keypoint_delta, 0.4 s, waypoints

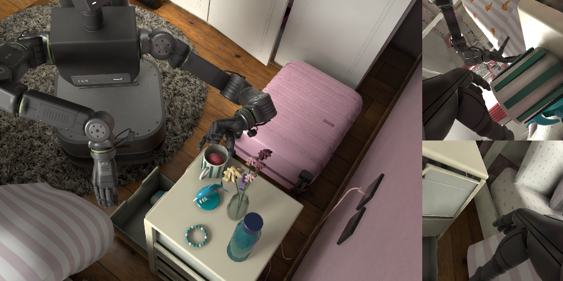R -177 1054 487, 0 100 0, 16 0 -99, 81, tips 13 -10 103, 18 89 104, 3 90 105, -11 90 102, -24 88 86. L 102 925 550, -25 4 -97, 97 1 -25, 51, tips 12 3 104, 12 -82 105, 5 -38 58, -9 -34 51, -18 -34 46. Camera 1581, 8 84 53, 100 -10 0

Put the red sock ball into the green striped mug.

R500500500500500500500500500 L523452527510498497491499502t501507499i501493499m500501503r500500504l501501503
